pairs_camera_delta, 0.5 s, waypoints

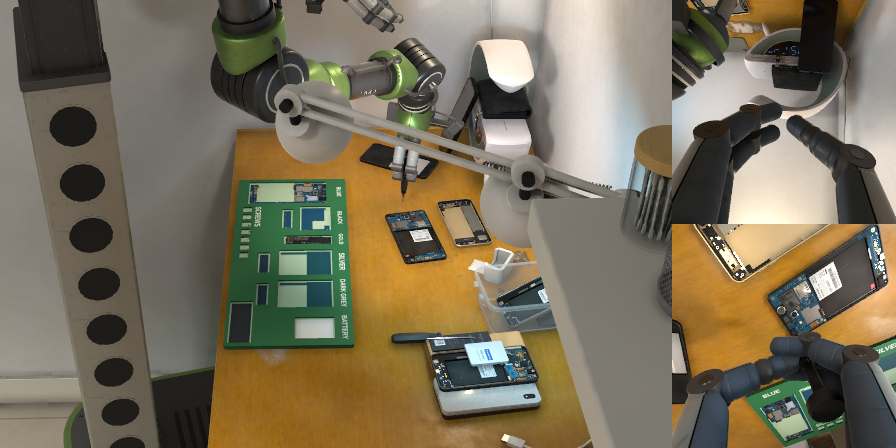R 122 -80 1793, -9 88 47, -24 44 -87, 0, tips 0 4 125, 12 -2 128, -12 3 128. L 95 -357 1783, 76 57 31, 8 -55 83, 4, tips 0 11 146, 12 -10 147, -12 -10 147. Base. Camera 1054, 0 -81 -58

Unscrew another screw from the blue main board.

R: position x=+38 y=+13 z=+17 rotation rx=+1.1 ry=+15.4 rz=+8.4 grip=+1 thumb thumb_x=+0 thumb_y=+14 thumb_z=-13 index index_x=+0 index_y=-14 index_z=-10 middle middle_x=+0 middle_y=-12 middle_z=-8 | L: position x=+0 y=+0 z=+0 grip=+1 thumb thumb_x=+0 thumb_y=+1 thumb_z=+1 index index_x=+0 index_y=+0 index_z=+0 middle middle_x=+0 middle_y=+0 middle_z=+0 | base forward=+0 left=+0 turn_left=+0.0
